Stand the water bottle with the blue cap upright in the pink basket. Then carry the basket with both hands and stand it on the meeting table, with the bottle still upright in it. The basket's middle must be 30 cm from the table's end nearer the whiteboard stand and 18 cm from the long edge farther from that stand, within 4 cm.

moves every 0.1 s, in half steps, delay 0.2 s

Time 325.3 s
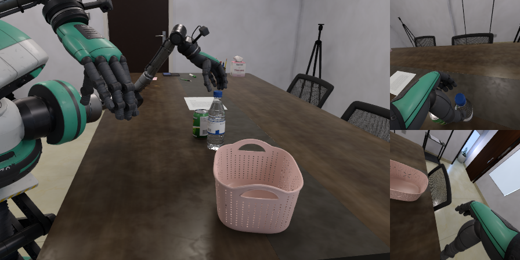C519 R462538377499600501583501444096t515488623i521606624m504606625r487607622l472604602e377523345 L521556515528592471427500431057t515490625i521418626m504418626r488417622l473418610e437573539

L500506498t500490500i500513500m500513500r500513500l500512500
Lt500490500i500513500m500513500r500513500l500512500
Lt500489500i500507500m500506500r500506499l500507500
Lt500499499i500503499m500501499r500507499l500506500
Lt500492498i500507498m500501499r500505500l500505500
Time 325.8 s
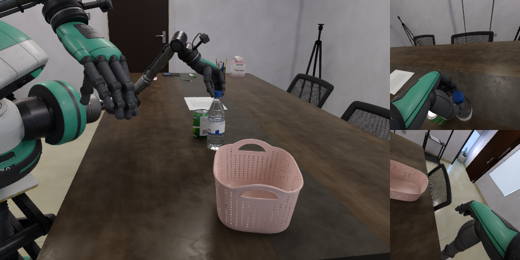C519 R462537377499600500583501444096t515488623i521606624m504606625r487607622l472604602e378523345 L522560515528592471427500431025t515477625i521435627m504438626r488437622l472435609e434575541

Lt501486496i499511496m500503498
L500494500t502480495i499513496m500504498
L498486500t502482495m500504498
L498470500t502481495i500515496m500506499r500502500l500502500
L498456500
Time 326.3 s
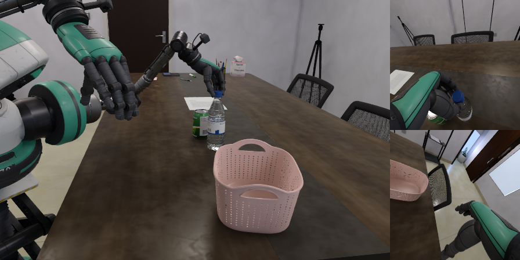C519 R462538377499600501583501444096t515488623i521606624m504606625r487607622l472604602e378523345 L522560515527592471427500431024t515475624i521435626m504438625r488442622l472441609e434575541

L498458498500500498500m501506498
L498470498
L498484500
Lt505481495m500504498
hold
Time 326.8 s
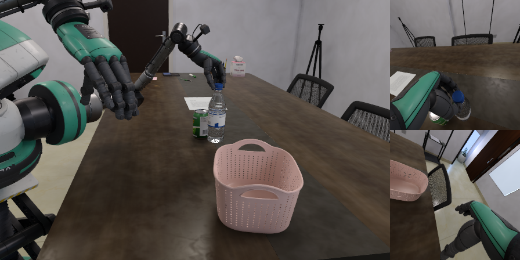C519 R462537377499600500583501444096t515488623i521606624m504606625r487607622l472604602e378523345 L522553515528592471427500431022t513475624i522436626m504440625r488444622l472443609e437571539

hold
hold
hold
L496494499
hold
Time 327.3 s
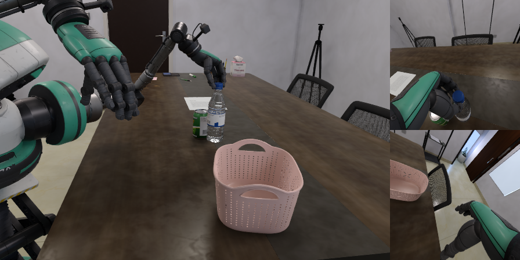C519 R462537377499600500583501444096t515488623i521606624m504606625r487607622l472604602e378523345 L522553515528592471427500431022t514475624i522435626m504440625r488444622l472443609e437571539

hold
L498494500
hold
Lt505481495i498515495
R502500502502498498500t500505501i500495501m500494500r500495500l500496502 L497490496
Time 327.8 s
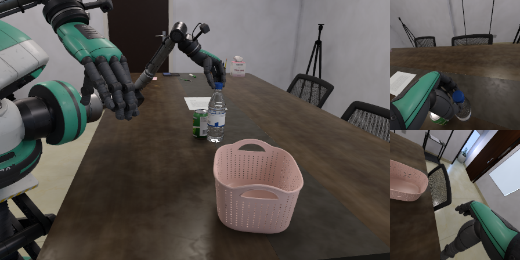C519 R462537377499600500583501444096t515488623i521606624m504606625r487607622l472604602e378523345 L522553515528592471427500431022t515475624i522435626m504440625r488444622l472443609e437571539

R507504505504496497500t500511501i500489501m500489500r500489500l500492504 L499484490
R520514515509490493500t500511501i500488501m500488500r500488500l500493504 L503464477
R543526528516484487500t500512500i500488500m500488500r500488500l500495502 L505438463
R560538540520478485500t500512500i500489500m500488500r500488500l501494503 L509414448500504500500
R569542544522476485500t500512500i500489500m500488500r500488500l501492503 L511404434500508500500
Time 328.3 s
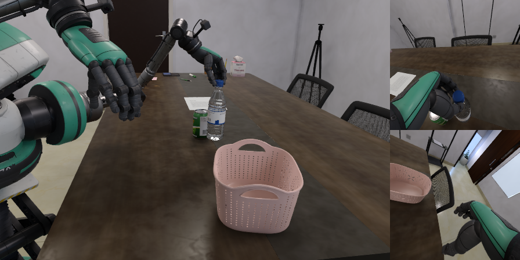C519 R466539380502600505586500448080t515499624i521593626m504594625r488595622l472597606e378524344 L522549512528591471427500431022t516475624i522435626m504440625r488444622l472443609e439569538

R569544546522478485500t500512500i500489500m500488500r500488500l500488502 L513404423500512500500
R567542545522480485500t500503500i500499500m500499500r500495500l500490501 L514408417500514500500
R565540545520480483500t501513498i500494499m500497499r500495500l500491500 L515414411500518498500
R567538543520480483500t500501500i500496500m500496500r500497500l500499500 L516420405500520498500
R569542546520478483500t500502500m500495500l500497500 L517436398500520498500e528444429
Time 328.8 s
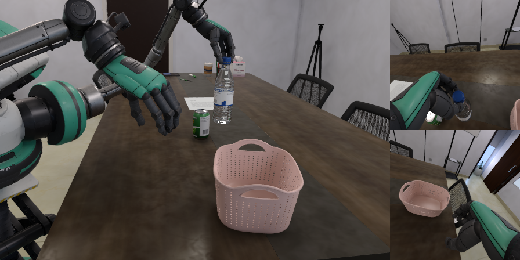C519 R483550392512596524594497465051t515514624i521580626m504581625r488579622l473582609e386534343 L525527494524592468422499438022t516475624i522435626m504440625r488444622l472443609e450551526

R574546550522478483500t500503500i500498500m500499500 L519456392500522498500i498516495m501502499
R576548552524476482500t501517497i500492498m500497499 L522480388500522500500
R576548552524476482500t500502500i500498500m500499500 L522488386500524498500
R565540541522478483500t499494501i500502501 L522494386500524498500
R547528530518484485500 L521494384498524498500
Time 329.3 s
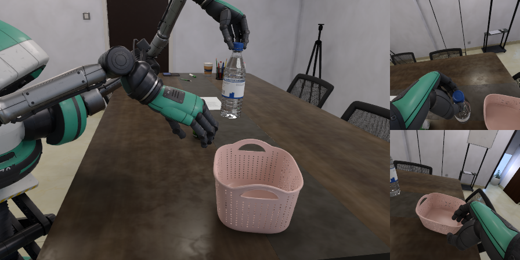C519 R502561405518588544598489483031t516528623i521571624m504575625r488576622l473578609e396547347 L530516467518592465411500454023t516475625i520435626m504440625r488444622l472443609e456538509

R527514516511490490500i500502500e508518513 L520500386498522500500
R509504507505496495500t500499500e501498504 L520510386500522498500t502481495m500503499
Re500492500 L519532394500522498500
R498500500 L516558405500522498500
L517582421500520500500
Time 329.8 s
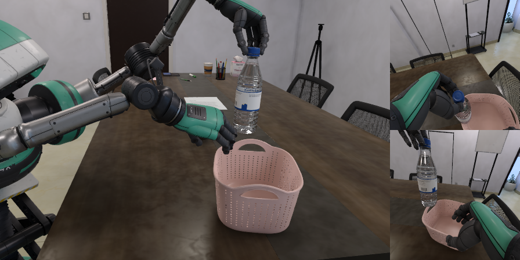C519 R510566411519581555598482491041t515519624i521575625m504575625r488576622l472578609e401555353 L536518438511592461404500473023t516475624i520435626m504440625r488444622l472443609e460533493

L514594433498518500500e523550505
L511600448498514498500e522554515
L506604461498510498500e518554524
L502600475500506500500e510550529
L500590488
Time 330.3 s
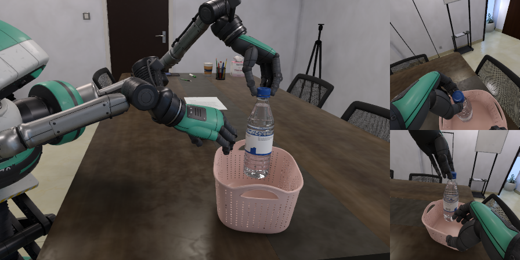C519 R510566411520581555598482491041t515519624i521575625m504575625r488576622l472578609e401555353 L539541419505592460401500489023t515475624i520435626m504439626r488444622l472443609e465542490

L497566496
L498540502
L498518502
L498504502
hold
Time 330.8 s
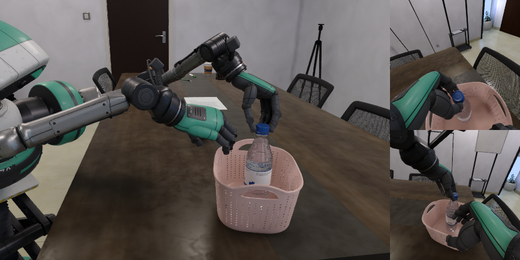C519 R510566411520581555598482491041t515519624i521575625m504575625r488576622l472578609e401555353 L540559416504591460400500490023t515475624i520435626m504439626r488444622l472443609e467551497

hold
L498498500
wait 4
R498496502
Lt502481495
R498496500
hold
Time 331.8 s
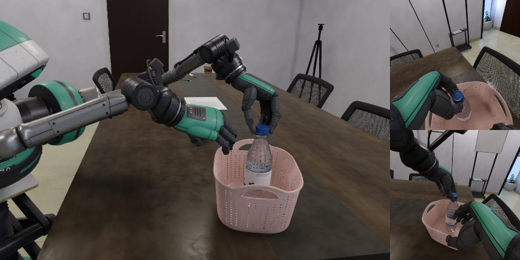C519 R510566411520581555598482491041t515519624i521575625m504575625r488576622l472578609e401555353 L540560417504591460400500490023t515475624i520435626m504439626r488444622l472443609e467552497

hold
hold
R498500502e498490500 Lt501490498i500508498m500501500
R501500504500500502500e501488506 Lt501500500i500501500m500501500
R501504506501500504500e503488510 L498492500t500501500i500499500m500499500r500499500l500499500
R503510510501500508500e507492517 L498486500t500501500i500498500m500498500r500498500l500498500
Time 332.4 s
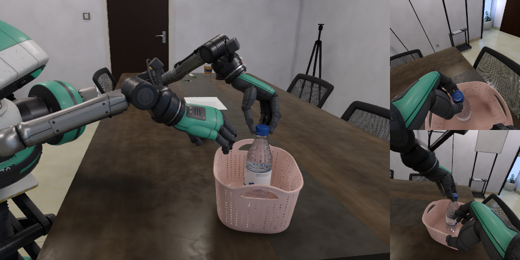C519 R510566411519581555598483491041t515519624i521575625m504575625r488576622l472578609e401555353 L540560416504591460400500490024t515475624i521435627m504439626r488444622l472443609e467552497

R506510511499500508500e505490521 L500468500t500501500i500498500m500497500r500497500l500497500
R506510513499502508500e512492527 L500452500498502498500t500502499i500498499m500498499r500496500l500496500
R506514515499502508500e510494527 L512454498498506498500t500507500i500492499m500491499r500492499l500492500
R508516515501502508500e510494527 L528474496498510498500i500492499m500488499r500487500l500487500
R510512513501502508500 L553504492495514497500t500503500m500491500l501488500
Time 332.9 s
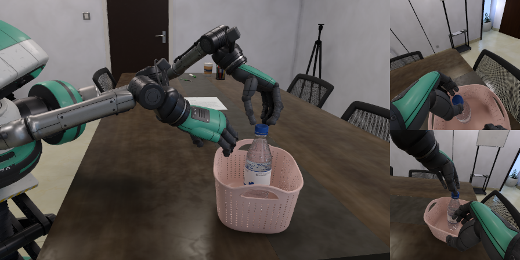C519 R511569413514582555599489491041t515519624i521575625m504575625r488576622l472578609e403552357 L540553416504591459400500491030t515479624i521432626m504435626r488440622l472439609e467549495

R510512513499502508500 L571534490493518497500t500499500r500490500l500490500
R508512513499502508500 L577564489492518497500l500494500
R506512513501500508500 L573580489491516495500i500501500
R508512511501500506500 L562604493497512496500
R513516508 L555620492502510498500t488505501
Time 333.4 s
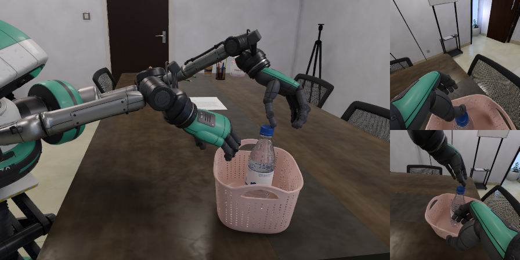C519 R513572417510583555599496489041t515519624i521575625m504575625r488576622l472578609e405552364 L554556414499588453400502505041t524480624i521424625m504425625r488425621l472423609e469550487

R515516506501502504500 L540612498t477515505
L520592501t469529509
L508558499t469529505
Lt492507500
L492488503t503497500
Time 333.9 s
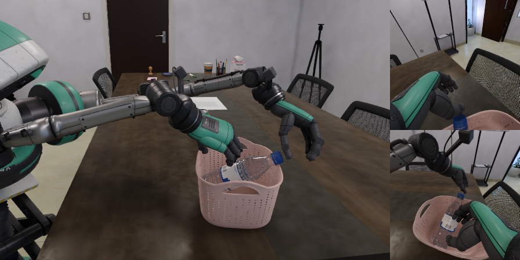C519 R515576418507583556599500489041t515519624i521575625m504575625r488576622l472578609e407553369 L563576412496588452401502511043t514483625i521425625m504425625r488424621l472422609e471557482

R498498500 Lt507493500
hold
R502502502
L500498500
hold
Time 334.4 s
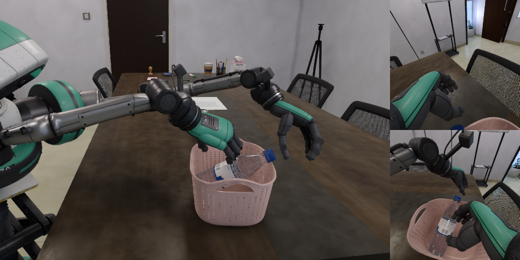C519 R515574419507583556599499488041t515519624i521575625m504575625r488576622l472578609e407553369 L563575412498588452401503511042t514482625i521425625m504425625r488424621l472422609e471557484

hold
hold
R500502500 L500502500
hold
hold
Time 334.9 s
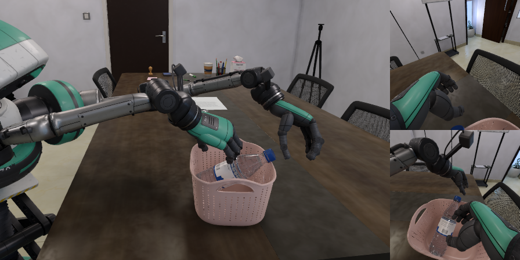C519 R514574419507583556599499488041t515519624i521575625m504575625r488576622l472578609e407553369 L563574412498588452401504511042t515482625i521425625m504425625r488424621l472422609e471557483

hold
R498496498 L498492500500498500500t500504500i500496500m500496500r500496500l500496500
R495492497500498500500 L498484500500494500500
R487482492 L496466501500484500500
R473474484500496500500 L494456501500472500500
R457476472498496500500 L488460504500464500500
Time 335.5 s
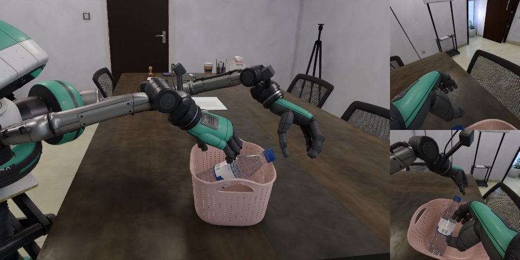C519 R514573418507583556599499489041t515519624i521575625m504575625r488576622l472578609e406552369 L563573412499588452400504508048t515485625i521422625m504421625r487421621l472419609e471557484

R444484464500496500500 L482474505500460500500
R437494459500496500500 L479490507500460502500
R437498459500494500500 L477496507500460502500
R437500459 L473500508500460502500
R435500459500494500500 L473500510500458500500
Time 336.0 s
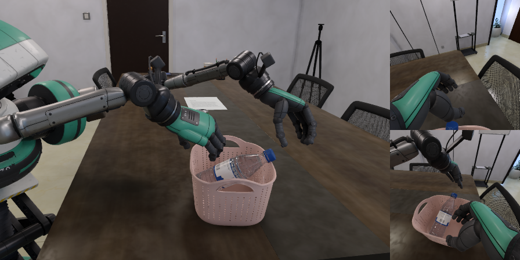C519 R502570410506583556600498492041t515519624i521575625m504575625r488576622l472578609e400550353 L560566414514588454403503476049t515486625i521421625m504421625r487421621l472418609e469552486

R435498459 L473500510500460500500
R440498460500494502500 L473500508500460502500
R451500467 L473500508500460502500
R464502475500496502500e469502470 L475500506500460502500
R478500487e482494485 L475500508500460502500
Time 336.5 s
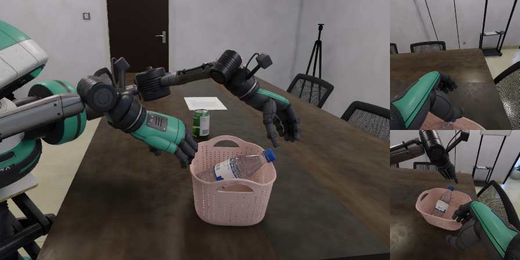C519 R487569400504583556600498496041t515519624i521575625m504575625r488576622l472578609e388551336 L554566416528588462417503444049t515486625i521421625m504421625r487421621l472418609e468549487

Re491498493 L475500508500460502500
R498498500 L475500508500458502500
L475502508500458502500
L477500505500460502500
L479500505500464502500
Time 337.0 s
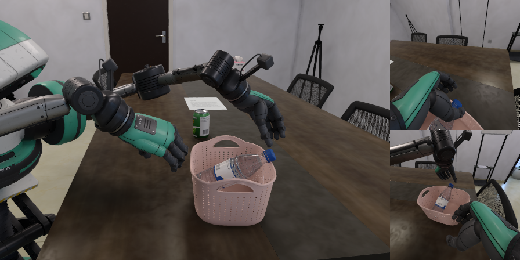C519 R483569398503583556600499497041t515519624i521575625m504575625r488576622l472578609e384551331 L548567419539588474442502418049t515486625i521421625m504421625r487421621l472418609e468546481

L484500502500472502500
L490500501500482500500
hold
L498500502502498500500
L500500502
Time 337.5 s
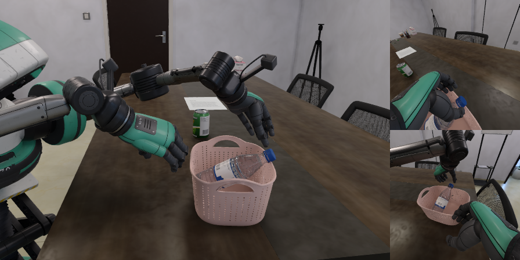C519 R483569398502583556600499497041t515519624i521575625m504575625r488576622l472578609e384551332 L544567420544588484464501407049t515486625i521421625m504421625r487421621l472418609e468545473

hold
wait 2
L500502500
L502510500e505510503
L502526500e507518503
L502538502
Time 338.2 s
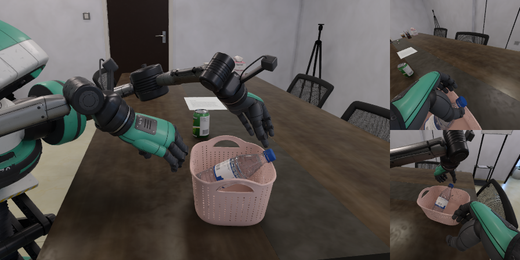C519 R483569398502583556600499497041t515519624i521575625m504575625r488576622l472578609e384551332 L544567420544589485464502407049t515486625i521421625m504421625r487421621l472418609e468545473

L502546500
L502544502
L500532500
L500518500
L498506500
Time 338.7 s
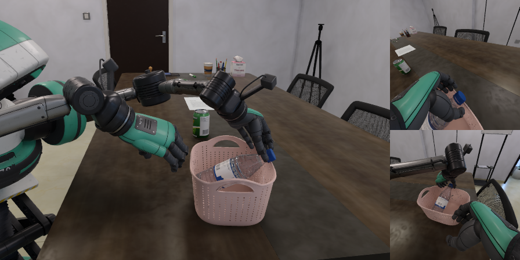C519 R483569398502583556600499497041t515519624i521575625m504575625r488576622l472578609e384551331 L545577420544589485464502407049t515486625i521421625m504421625r487421621l472418609e469549474

hold
hold
hold
Lt502483500i501507501
Lt502482500i501506501m500508500
Lt502484499i501506501m500507501
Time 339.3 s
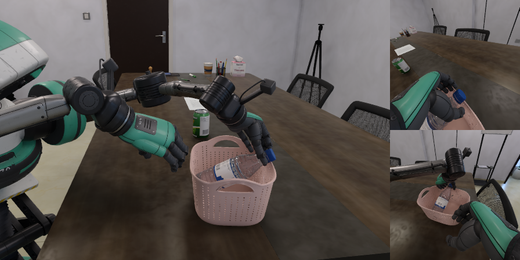C519 R483569398502583556600499497041t515519624i521575625m504575625r488576622l472578609e384551331 L545579420544589485464502407049t515485625i521421626m504421625r487421621l472418609e469550475

Lt501489499i500507500
Lt502487497i500508500m500501501
L500498500t502484496i500508500
Lt502485496i500510499
hold
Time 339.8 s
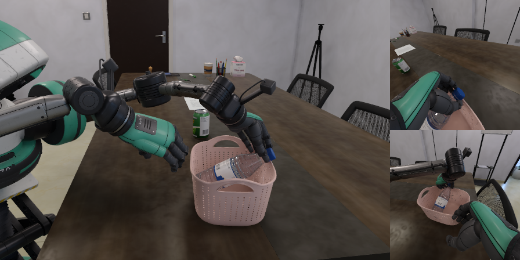C519 R483569398502583556600499497041t515519624i521575625m504575625r488576622l472578609e384551331 L545579420544589485464502407025t516468625i522428627m504428626r487421621l472418609e469550475

Lt501489497
Lt501491497
Lt500493497
Lt499495498
hold
Lt500492497
Lt500490497
L500498500t500487496
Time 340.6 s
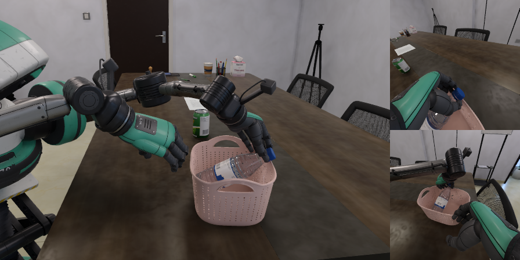C519 R483569398502583556600499497041t515519624i521575625m504575625r488576622l472578609e384551332 L545579420544589485464502407025t515468625i522429628m504428627r487421621l472418609e469550475

Lt500484495
Lt501482494
Lt501480494
Lt501479493
Lt501479493
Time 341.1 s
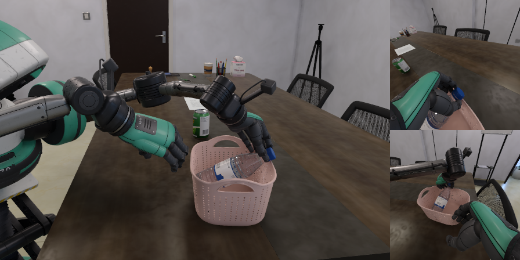C519 R483569398502583556600499497041t515519624i521575625m504575625r488576622l472578609e384551331 L545579420544589485464502407023t515466624i522428628m504428627r487421621l472418609e469550475

L500498500t501481493m500502500
Lt501484494m500502500
Lt500487495
L498496500500500498500t500490496
L496490501497502494500t500492497
L490480501494502487500t500493497
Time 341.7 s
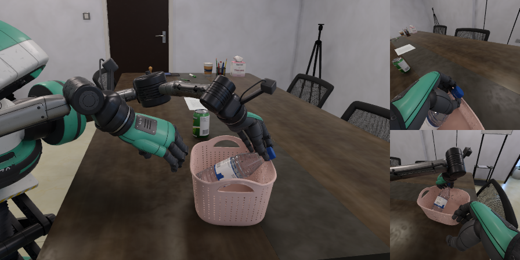C519 R483569398502583556600499497041t515519624i521575625m504575625r488576622l472578609e384551331 L545578420544589485465502407022t515463624i522424628m504427627r487421621l472418609e469550474

L484468500491506479500t500493497m500502500
L482464501484510476500t500493497m500503500
L482464501480514475500t501491497
L482466503478516475500t502488496
L480470503478518475500t504485496m500502500
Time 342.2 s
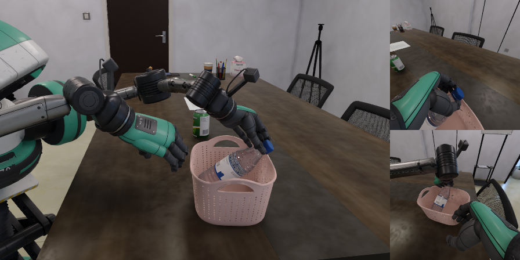C519 R483569398502583556600499497041t515519624i521575625m504575625r488576622l472578609e384551331 L542572420555580475460499408023t513467624i522428628m504429627r487421621l472418609e469549482

L478474503478520475500t505482495m500503500
L478476501478522475500t506480494
L478478501480522473500t507479493e487524563
L476482501480522473500t507480494e485528561
L476486501482522474500t507482494e481528561
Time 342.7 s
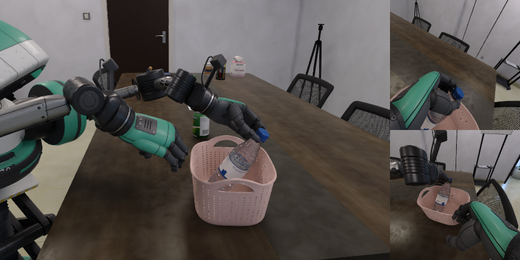C519 R483569398502583556600499497041t515519624i521575625m504575625r488576622l472578609e384551331 L538565419564559452445493417022t513464624i523427628m504428628r487421621l472418609e466552498

L476486503484524474500
L476486503484524474500
L474492504486524474500
L474492502486526472500
L472492504488526471500
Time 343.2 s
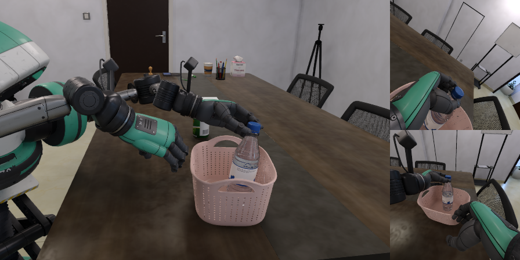C519 R483569398502583556600499497041t515519624i521575625m504575625r488576622l472578609e384551331 L532561419564536432428496431022t514463624i523426628m504427629r487421621l472418609e462558513

L467490507490526473500
L463490510492524473500
L461494510492524475500
L465500509495520479500
L475500508496514484500
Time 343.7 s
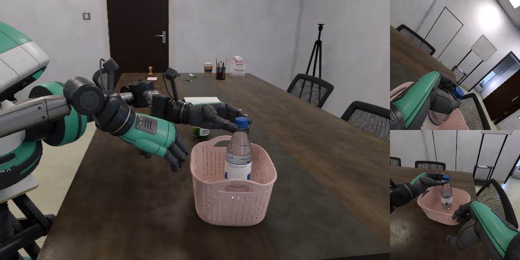C519 R483569398502583556600499497041t515519624i521575625m504575625r488576622l472578609e384551331 L524559420553515416415509448022t514464624i523426628m503428628r487420621l472418609e454565525

L484496504499508490500
hold
hold
hold
hold
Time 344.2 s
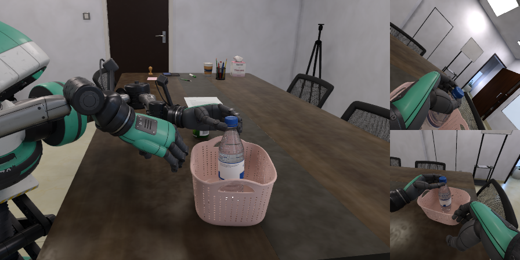C519 R483570398502583556600499497041t515519624i521575625m504575625r488576622l472578609e384551331 L519559421546508412412516456022t515464624i522426628m503428628r487420621l472418609e448568531

hold
hold
L498496502
hold
hold
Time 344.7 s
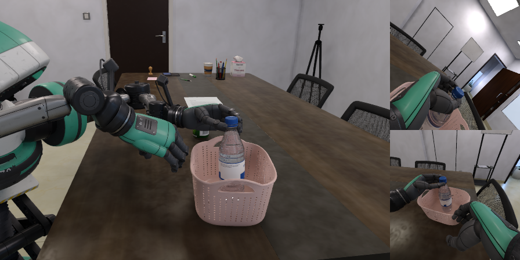C519 R483570398502583556600499497041t515519624i521575625m504575625r488576622l472578609e384551331 L519559421546508412412516456022t515464624i522426628m503428628r487420621l472418609e448568531

hold
L498498500
L500502500500500500500
L502508500500500502500
L504512499499500504500
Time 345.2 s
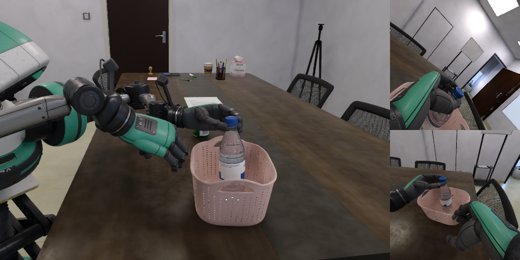C519 R483570398502583556600499497041t515519624i521575625m504575625r488576622l472578609e384551331 L519559421546508412412516456022t515464624i522426628m503428628r487420621l472418609e448569531

L504510499
L502504500
L498498500500500500500
hold
hold
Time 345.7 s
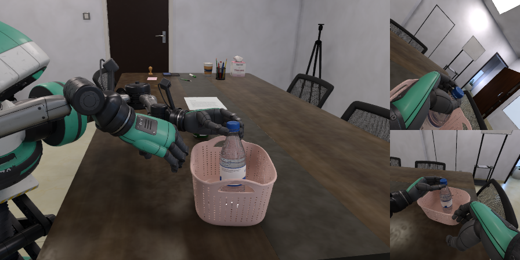C519 R483570398502583556600499497041t515519624i521575625m504575625r488576622l472578609e384551331 L521562421546509412412514455022t515464624i522426628m503428628r487420621l472418609e448569531

hold
L500500500t500502500i500509498m500503499
L500502500t500501500i500503500m500501500
Li500499500m500499500
Lt501497499i500496500m500497500r500498500l500498500
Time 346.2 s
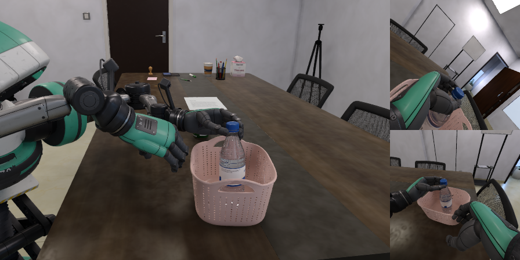C519 R483570398502583556600499497041t515519624i521575625m504575625r488576622l472578609e384551331 L521562421546509412412514455023t515467625i522427628m503430628r487420621l472418609e448569531

L500500502t501499500i500497500m500497500r500497500l500497500
L503500504t500501500i500497500m500497500r500497500l500497500
L507498505t500507500i500496499m500495499r500494500l500495500
L507498505t500513500i499496498m500493498r500490500l501494499
L503498506t500517500i499495497m500491498r500487500l501491497
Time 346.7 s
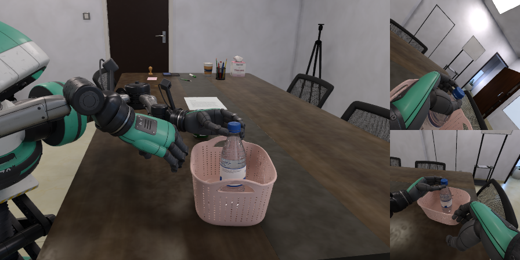C519 R483570398502583556600499497041t515519624i521575625m504575625r488576622l472578609e384551331 L521563421546509412412514456028t515467625i522422628m503425628r487417621l472415609e448569531

L499496510t500515500m501492499r500489500l500491496
L489488522i499498500m501497500l499493497
L483476535i500501501m500501500r500499500l499494498
L481458535t500502500i500502500m500503499r500502500l499497499
L484444529r500504500l499499500
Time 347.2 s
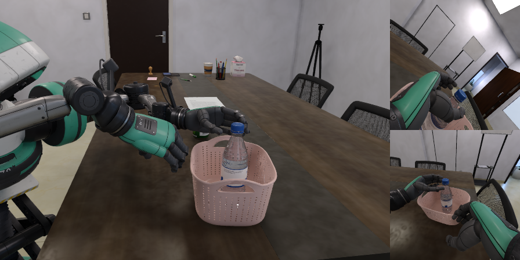C519 R483570398502583556600499497041t515519624i521575625m504575625r488576622l472578609e384551331 L521561424546509412411514456056t515487625i521416625m504416626r487402622l473406607e447569532

L490452516r500504500l500502501
L497468507r500504500l500503501e496492503
L500484500r500504500l500503501
L500492500500500500500r500505500l500503501
Lr500505500l500503501
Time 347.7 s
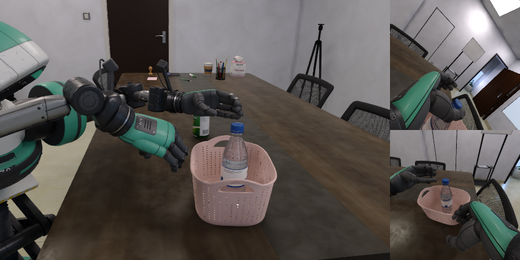C519 R483569398502583556600499497041t515519624i521575625m504575625r488576622l472578609e384551331 L518551429546509412412514456055t515488625i521418625m504418625r487408621l472406607e442570536

Lr500504500l500504501
Lr500504500l500504501
Lr500504500l500504501
Lt500499500i500503500m500502500l500504500
L502494500504502501500t500496500i500505500m500505500r500505500l500505500
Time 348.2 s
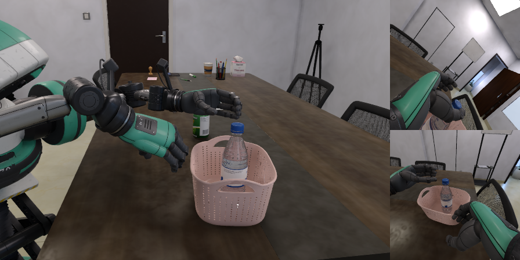C519 R483570398502583556600499497041t515519624i521575625m504575625r488576622l472578609e384551332 L518551429546509412411514456055t515488625i521418625m504418625r488415621l472412609e442569536

L508490499511504504500i500505500r500505500l500505500
L516478496519506507500t500496500i500504500m500504500r500505500l500505500
L523470493528510510500t500501500i499500500m500499500r500505500l500505500
L531470489534512513500t500494499i500503500m500501500
L534476487535514515500t500499500i500501500
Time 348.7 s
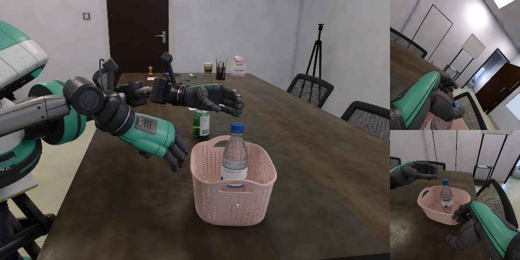C519 R483569398502583556600499497041t515519624i521575625m504575625r488576622l472578609e384551332 L521549429543519412410515460045t515484625i521424625m504424625r488422621l472420609e443569535

R501500504500500498500 L534484487535512515500t500495499i500503500
R503500508 L536490487536512513500t501489498i500506499m500504499
R511500519501500494500 L536494487536514513500t500500501i500499500m500501500
R518498530501500492500 L536494485536514513500t500504501
R524500539501500492500 L536496485537512515500
